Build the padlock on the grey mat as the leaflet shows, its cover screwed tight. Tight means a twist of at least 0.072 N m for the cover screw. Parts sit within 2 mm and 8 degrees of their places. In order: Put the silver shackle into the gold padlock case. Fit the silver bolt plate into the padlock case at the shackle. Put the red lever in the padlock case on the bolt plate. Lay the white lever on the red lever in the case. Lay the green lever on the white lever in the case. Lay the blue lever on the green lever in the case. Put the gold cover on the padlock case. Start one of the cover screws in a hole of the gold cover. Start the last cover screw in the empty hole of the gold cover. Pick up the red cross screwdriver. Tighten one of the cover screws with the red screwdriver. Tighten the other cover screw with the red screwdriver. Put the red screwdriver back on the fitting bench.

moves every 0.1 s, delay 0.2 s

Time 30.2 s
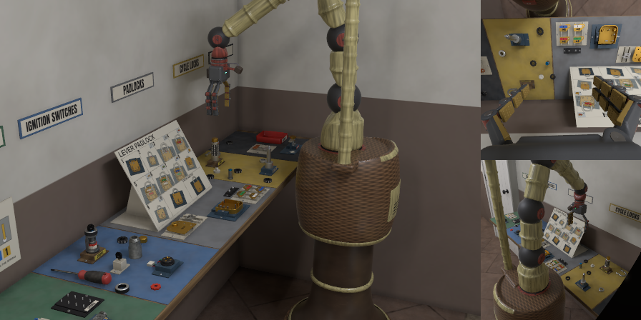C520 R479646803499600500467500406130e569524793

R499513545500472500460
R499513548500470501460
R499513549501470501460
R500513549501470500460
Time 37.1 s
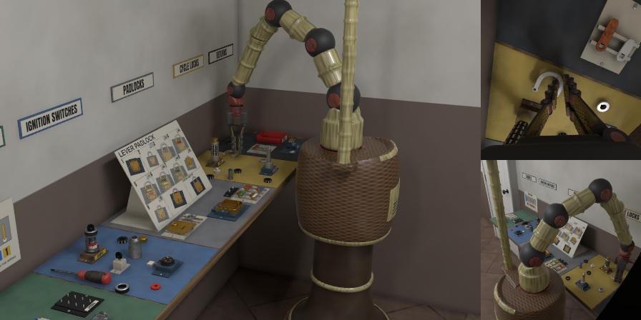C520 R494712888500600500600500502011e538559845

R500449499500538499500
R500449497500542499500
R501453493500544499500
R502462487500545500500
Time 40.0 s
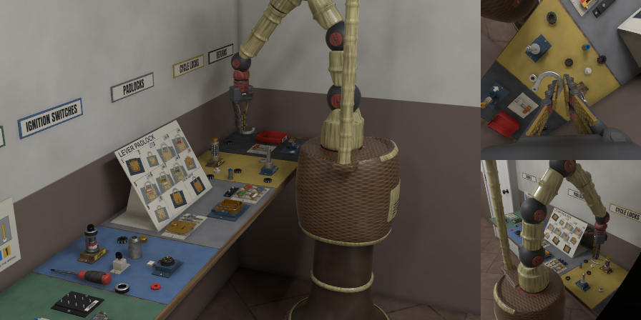C520 R499676846500600500411500454011e561531810

B497513500
R502498498 B495521500
B493528500
B492533500
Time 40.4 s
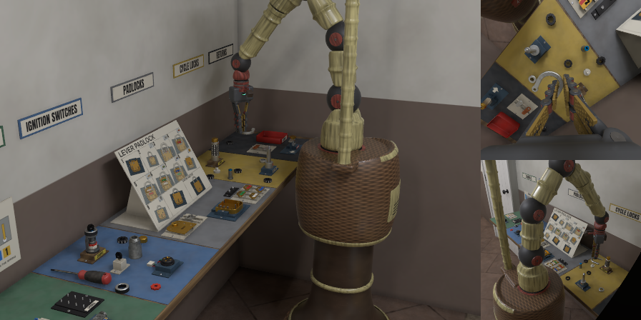C520 R499676844500600500411500453011e561531807

B491539499
B489544499
B488549500
B487552500
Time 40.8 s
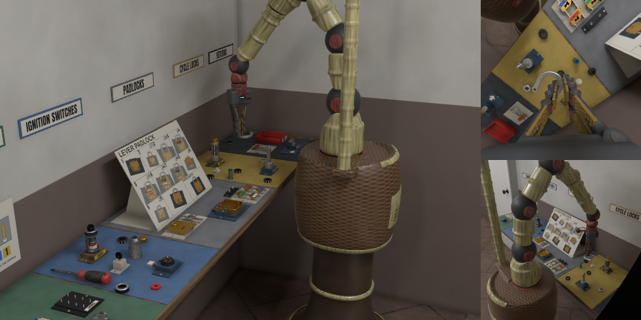C520 R497676829500600500411500454011e559530793

B487554499
B486556499
B486557500
B486557500
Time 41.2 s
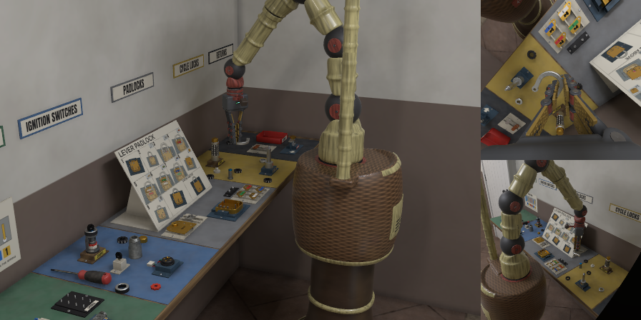C520 R493676807500600500411500454011e555531770

B487556500
B487555499
B487552499
B488548500
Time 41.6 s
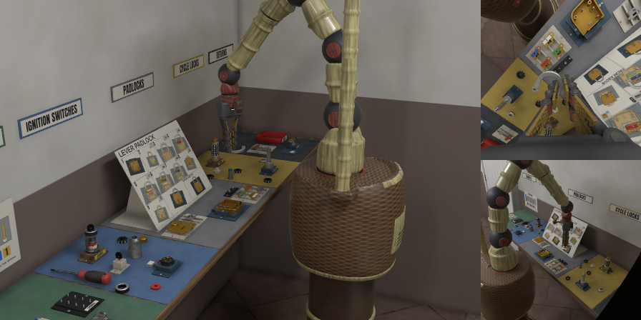C520 R488676781500600500411500454011e550531745

B490543500
B491538500
B492532500
B493526500
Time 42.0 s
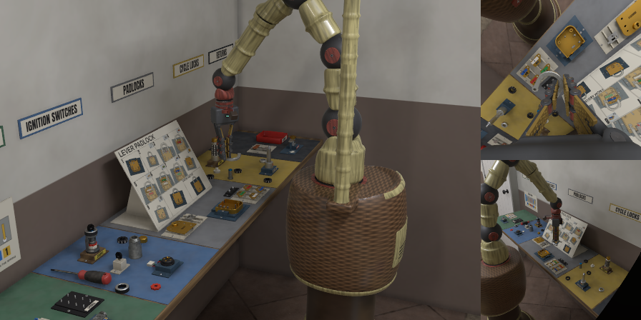C520 R484676760500600500411500454011e546531724

B495519499
B497512499
B499505500
hold
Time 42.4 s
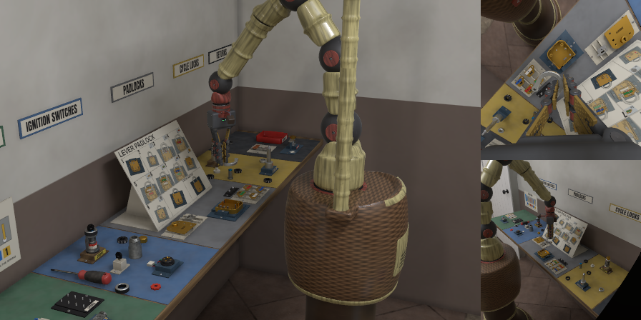C520 R482676748500600500411500454011e544531712

hold
hold
hold
R500502499500507500500
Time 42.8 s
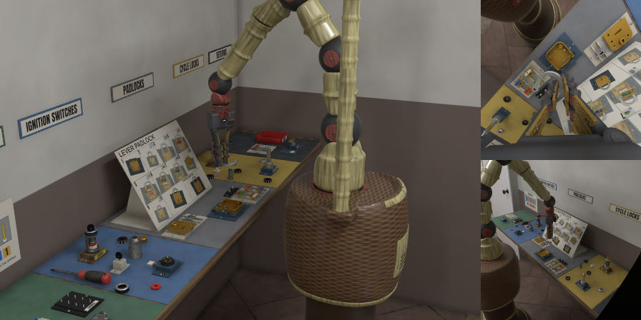C520 R482676748500600500411500454011e544531711

R499506500500514500500
R498511501500523500500
R497515500500531500500
R497519499501538500500
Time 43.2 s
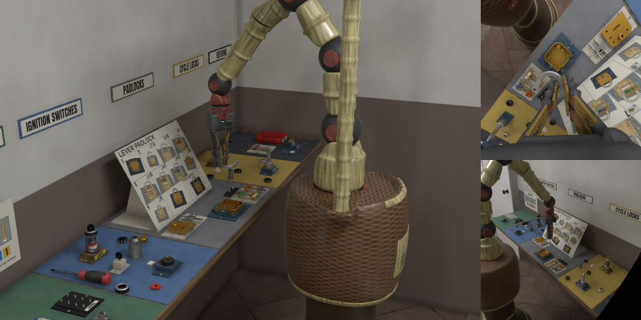C520 R482677747500600500407500464011e543531711

R496521500501543501500
R496522500501545501500
R496522500500545500500
R496521499500545500500
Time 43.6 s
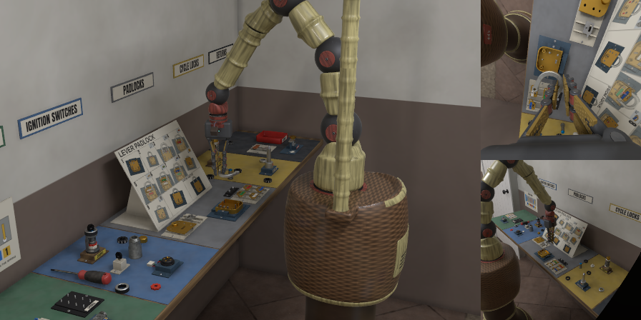C520 R480686747500600500402500518011e536535715

R495521499501544500500
R496520499501541501500
R497517500501537501500
R498513500500530501500
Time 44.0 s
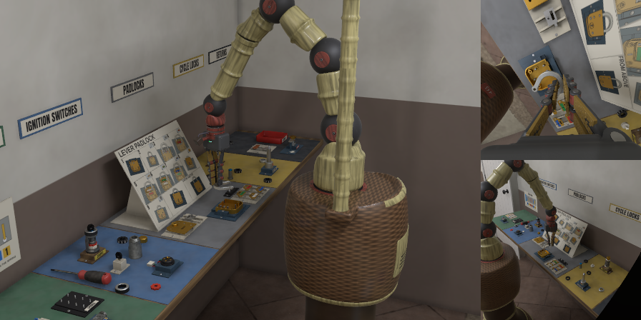C520 R477696747501600500434500575011e528541718

R499510500500524500500
R499507500500517500500
R499504500500511500500
R500501500500506500500
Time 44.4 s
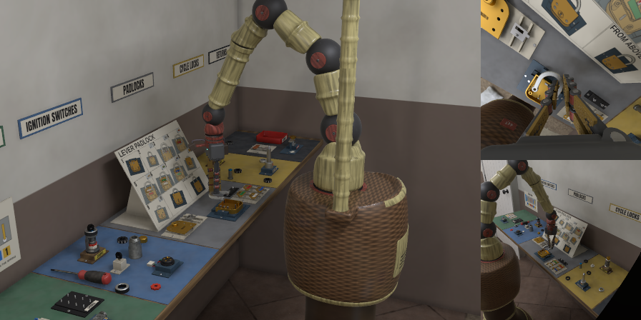C520 R476704747500600500476500597011e524545720

R501499500
hold
hold
R503501501
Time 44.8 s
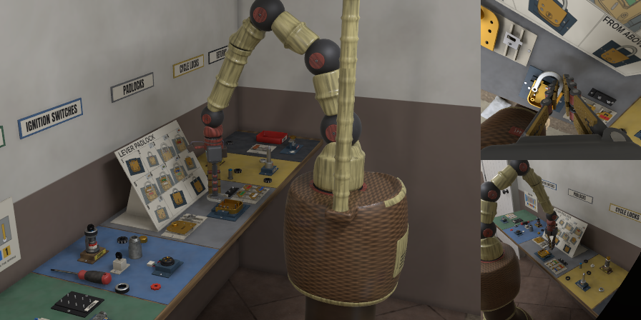C520 R475705747500600500487500599011e522546721

R504504501500499501500
R503505501
R503503501500499500500
R502501501
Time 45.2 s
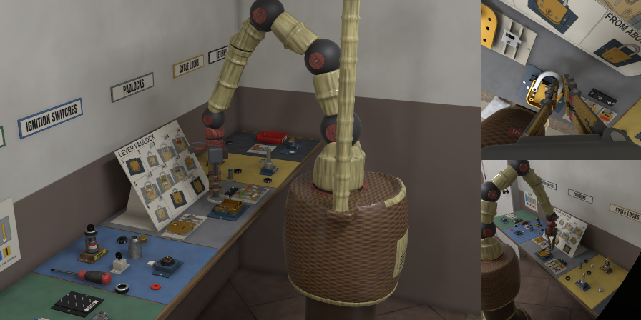C520 R476707747500600500486500599011e522547721

hold
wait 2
R502499500
R501502500
R501503500
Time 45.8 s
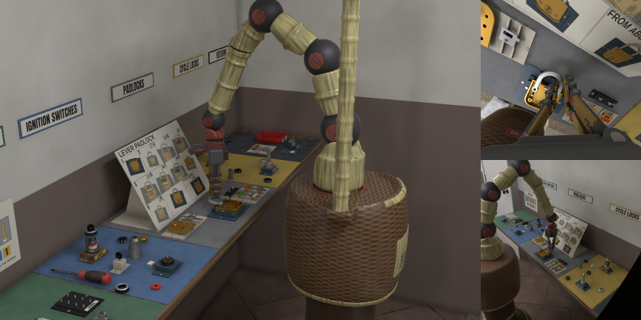C520 R476708747500600500485500599011e521548722

R501503500
R502504500
R501504500
R501504500
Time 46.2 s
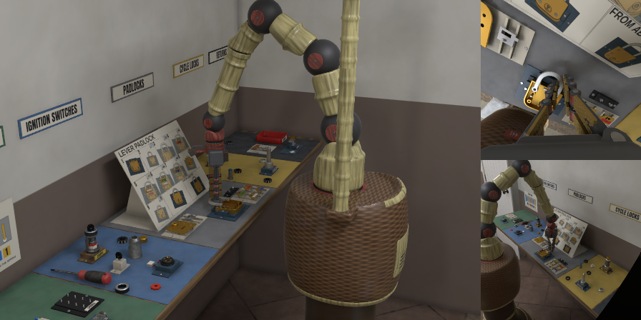C520 R476710747500600500485500599011e520549723

R501503500
R501503500
R501503500
R502502500
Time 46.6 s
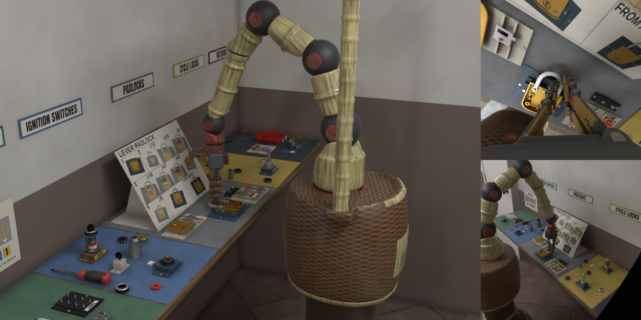C520 R476712747500600500485500599011e519551723

R501498500
hold
hold
hold
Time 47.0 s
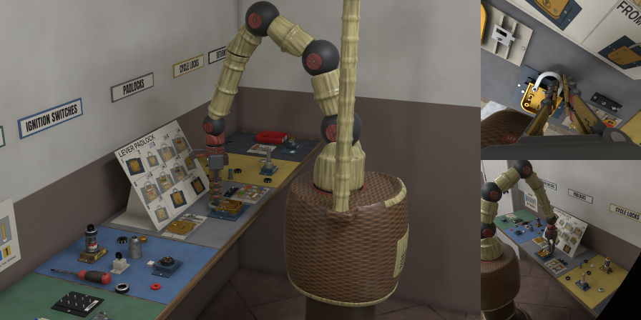C520 R476713747500600500485500599011e518551724

hold
hold
R502499500500500500511
hold
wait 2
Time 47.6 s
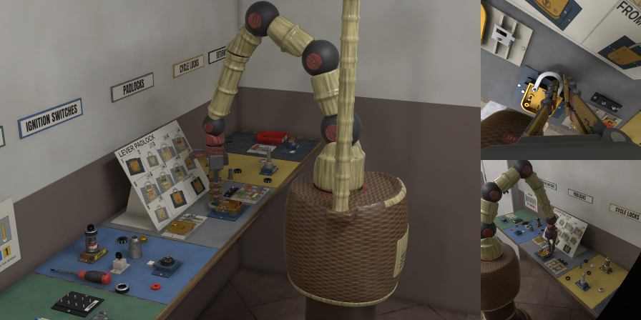C520 R476713747500600500485500599011e518551724

R501498500
hold
hold
hold
R501490500
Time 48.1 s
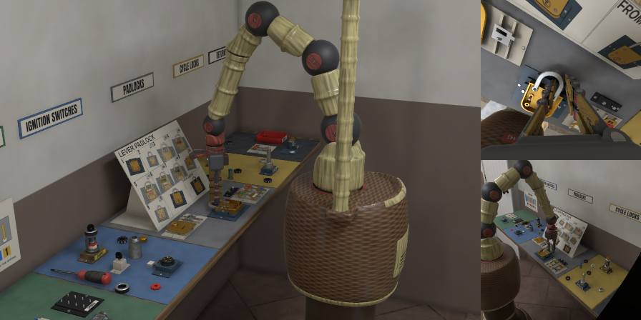C520 R476713747500600500485500599022e518551724

R500483499500497501494
R498481496500483501500
R496485492500469500500
R494490490500459500500
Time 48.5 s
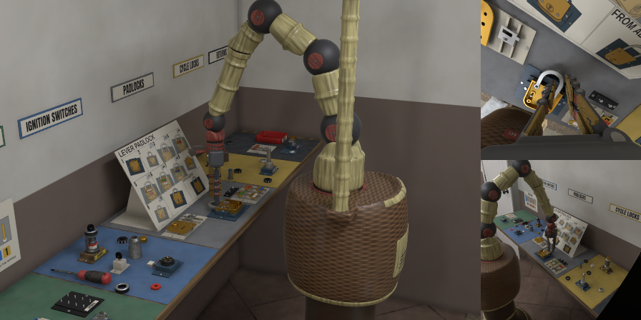C520 R476708747499600500480500598022e521549722

R493496488499454500500
R493499488499452500500
R493499488500452500500
R494499488500452500500
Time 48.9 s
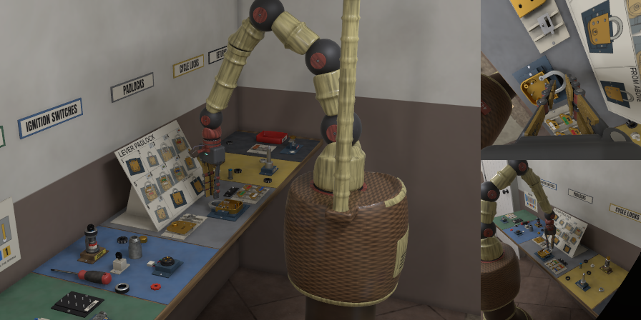C520 R473705742500600500426499567021e522546719

R494498489499452500500
R494498489499451500500
R493498489499451500500
R494499488500452500500
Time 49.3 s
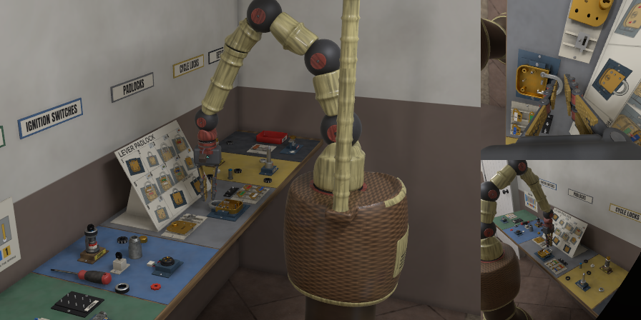C520 R470705737500600500400500501016e520547716

R494499488500452501500
R494499488499452501500
R493498489499452500500
R493498489500452500500
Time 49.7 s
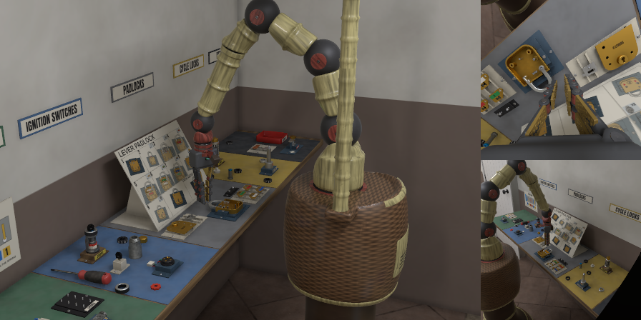C520 R466706731499600501425500434016e518547713

R493498488500451500500
R494499488499451500500
R494499489499452500500
R493498489500452500500
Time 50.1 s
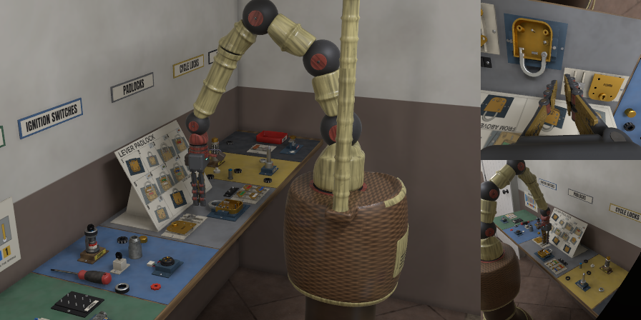C520 R463705726500600500489500401016e517548710

R493498489500452501500
R494498489499455501500
R495499490499459500500
R496501492500465500500
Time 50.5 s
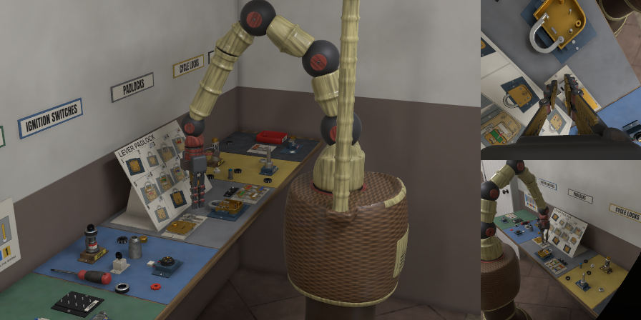C520 R460706721500600500557501418016e515548707

R497503493500472500500
R499505496500482500500
R500506498500491500500
R501504500499496501500
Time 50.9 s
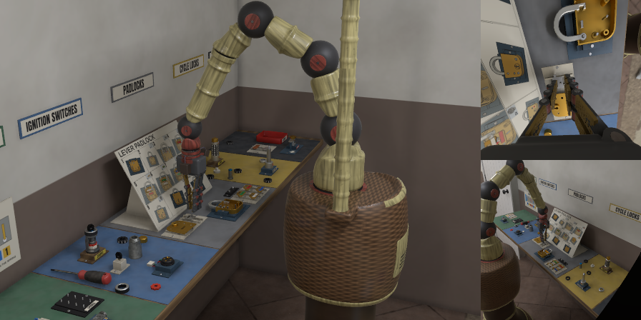C520 R457707717500600500589500454016e513549705

hold
R501498501500500500500
hold
hold
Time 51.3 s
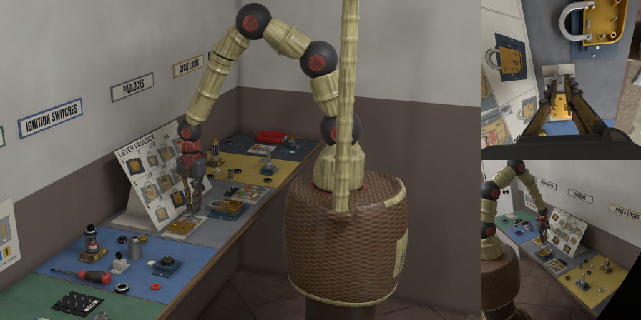C520 R457709717499600500591500459016e512551705

R501504500
R501508500
R501509500
R501507500500501501500
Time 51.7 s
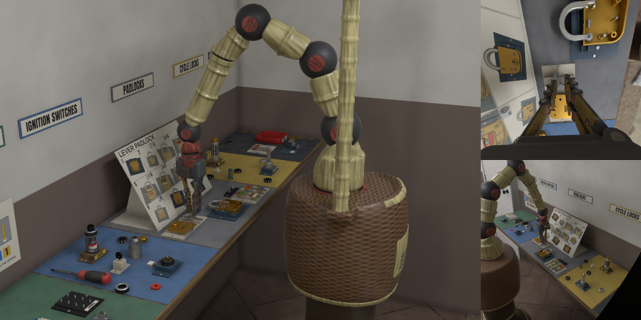C520 R457710717500600500591500459016e511551705

hold
R502500500500500500500
hold
R501498500500500500484
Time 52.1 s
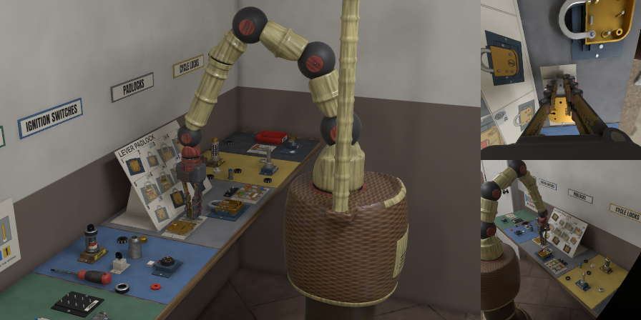C520 R457713717499600500591501458016e509554705

hold
hold
hold
hold
hold
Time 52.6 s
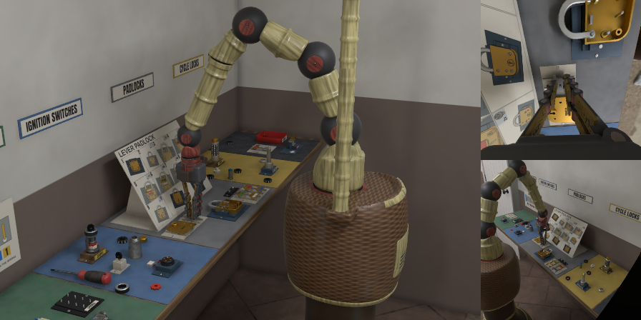C520 R457713717500600500591500458015e509554705

R501499501
hold
hold
hold
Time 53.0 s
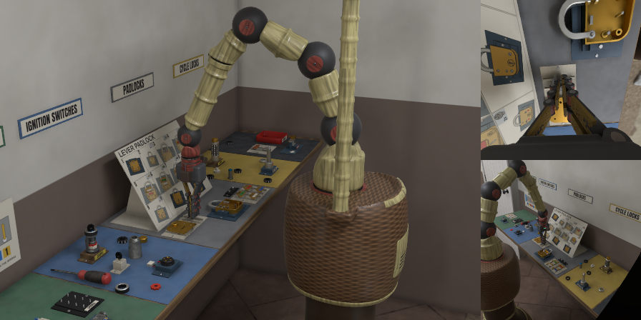C520 R457713717500600500591500458003e509554705

hold
hold
R503492502
R507485504
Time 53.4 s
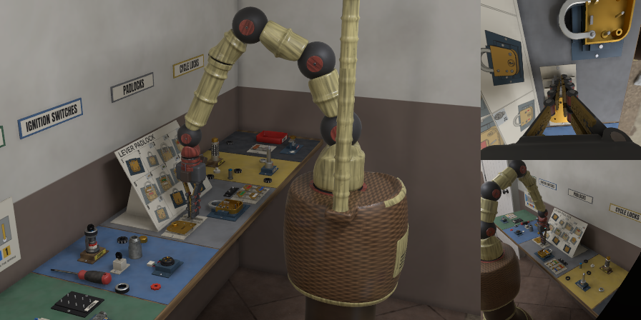C520 R457713717500600500591500458002e509554705

R517483511
R528486519500499500500
R536491526500498500500
R540496529
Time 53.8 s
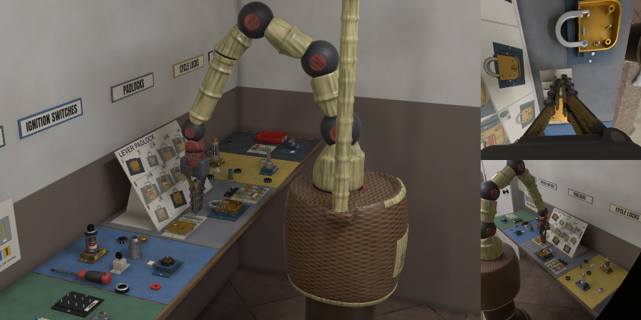C520 R462708720499600500591501459002e513550706

R539499528500499499500
R535499525500498499500
R529499520
R524499516501499500500
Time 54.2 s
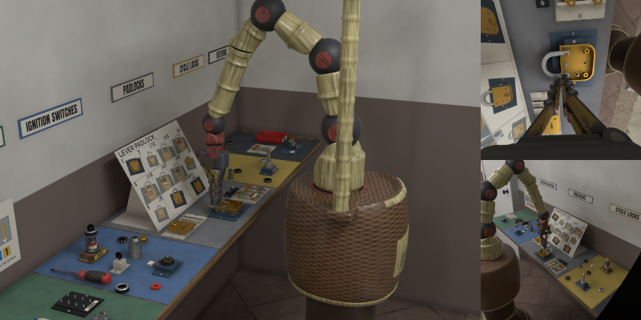C520 R478707732499600499592501461002e522546713

R517500512
R510501507
R505500503
hold
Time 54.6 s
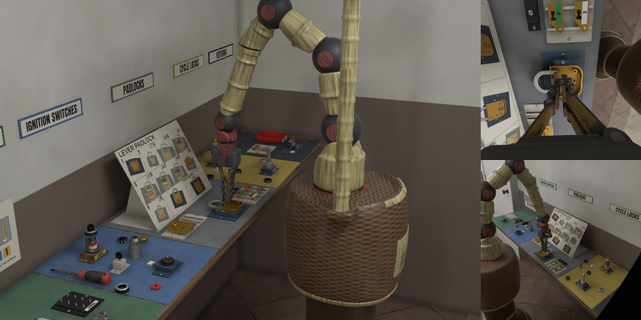C520 R487707739499600500592501462002e527544717

R501499500
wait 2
R500499500
R500501500
R500502500
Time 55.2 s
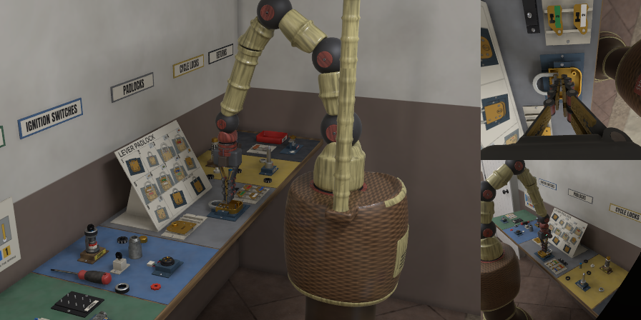C520 R487708739499600500593501462002e527545718

R500503500
R501503500
R501503500
R501503500
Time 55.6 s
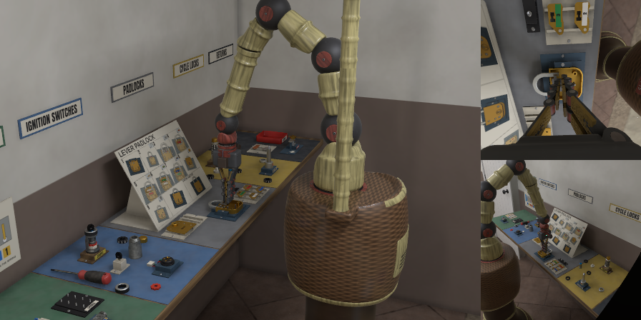C520 R487709739500600500593501462002e526546718

R501503500
R501503500
R501503500
R502504500
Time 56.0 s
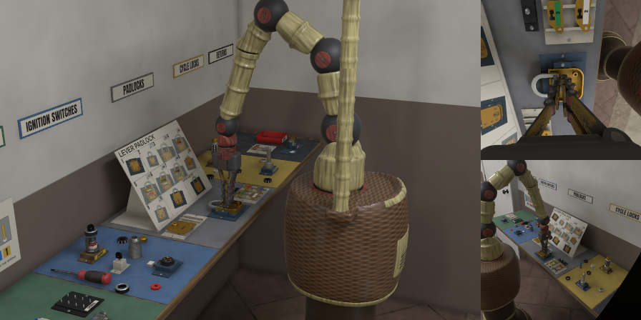C520 R487711739499600500593501462002e525547719

R501503500
R501498500
hold
hold
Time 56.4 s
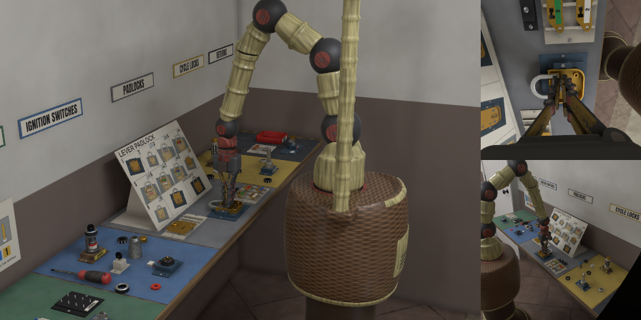C520 R487713739499600500593501462002e524548719

hold
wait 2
R501499501500500500510
R501499501500500499504
hold
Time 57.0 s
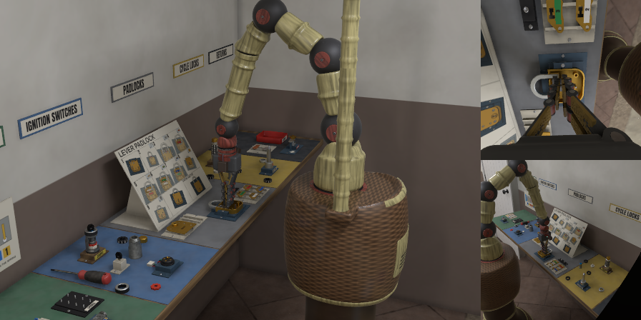C520 R487713739499600500593501462002e524548719

hold
hold
hold
hold
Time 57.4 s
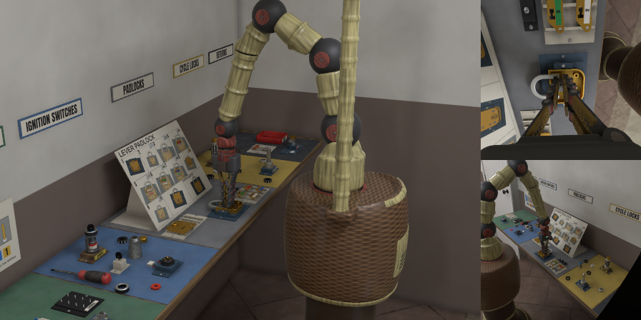C520 R487713739500600500593500462010e524548719

hold
R502492500
R502486502500502501540
R506484512500512501540
R511487523500523500540
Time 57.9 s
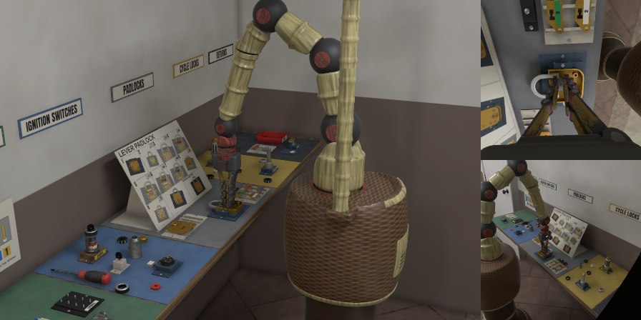C520 R487711739500600500592500462010e524547719

R516492534499533500540
R518497540500540500540
R519499543500542499539
R520499542500542499500
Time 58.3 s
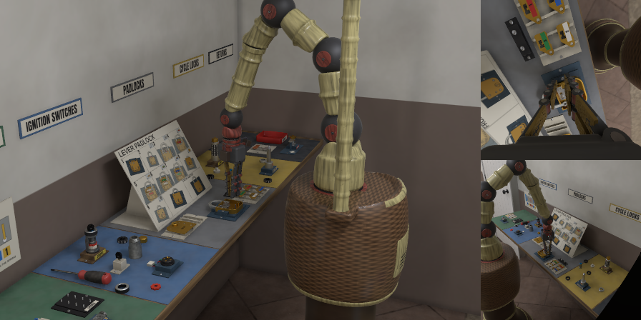C520 R492707751499600499571500429020e530544723

R519498541501542499500
R519498540502541499500
R517500537501537499500
R515501532501533499500
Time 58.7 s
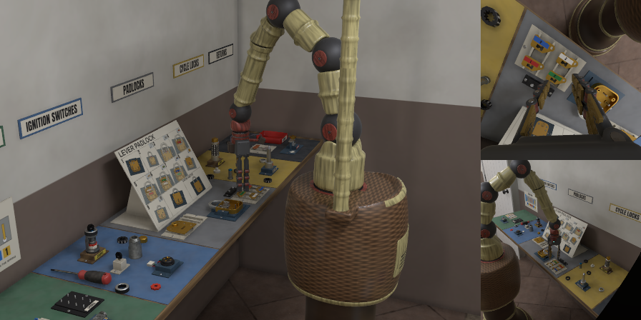C520 R500707769500600499515499401055e535546733

R512503526501527499500
R510506519501520500500
R506507511501512500500
R503506504501505500500
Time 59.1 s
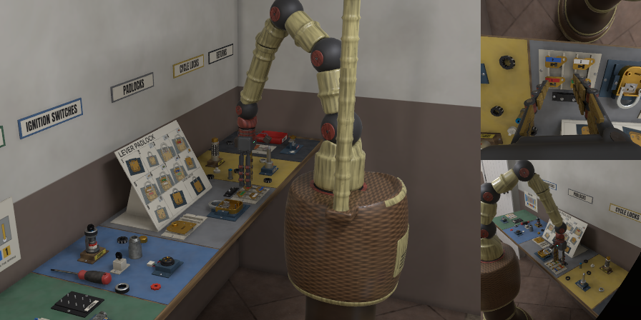C520 R506708783500600499469499405055e538548741

hold
R500499499501500500500
hold
hold
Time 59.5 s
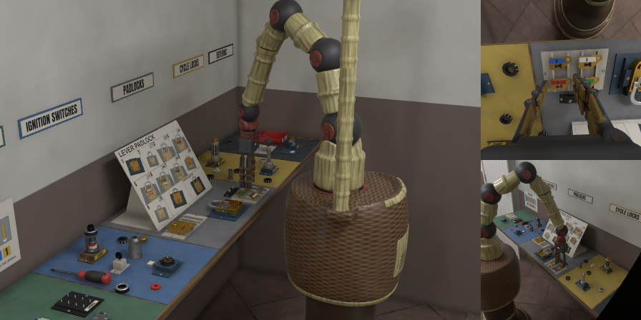C520 R507711785500600500462500408055e538551744

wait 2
R500498498
hold
R500499498
hold
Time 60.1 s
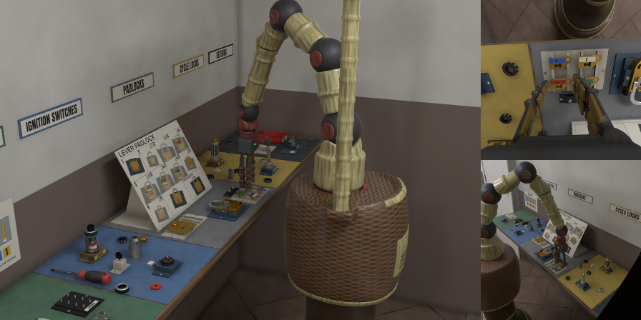C520 R506711785500600500462500408055e538551744

hold
R501502499
R501506499
R500508500
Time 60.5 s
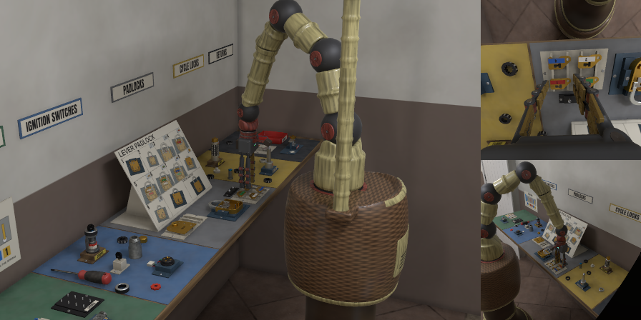C520 R506711785500600500462500407055e538551744

R500505500
R500502499
hold
hold
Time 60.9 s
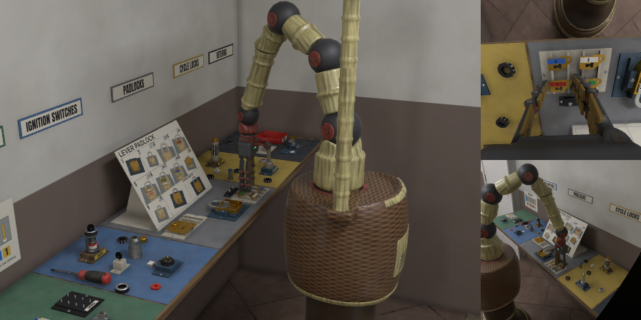C520 R506714785500600500462500407055e536553745

R501498499500500500491
hold
hold
hold
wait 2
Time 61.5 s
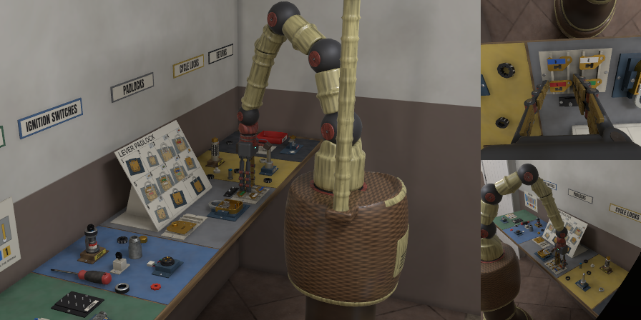C520 R506714785500600500462500407054e536553746

hold
R500498499500500500494
hold
hold
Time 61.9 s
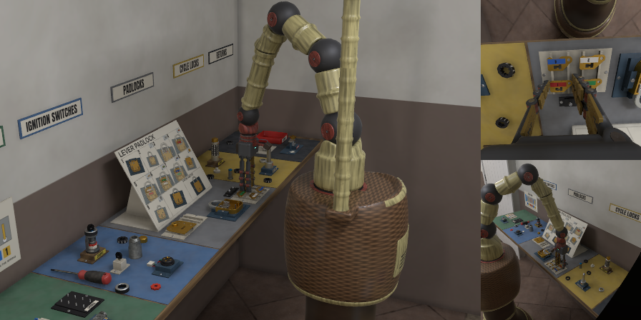C520 R506714785500600500462500407050e536553746

hold
R501492498
R500485496
R496480486
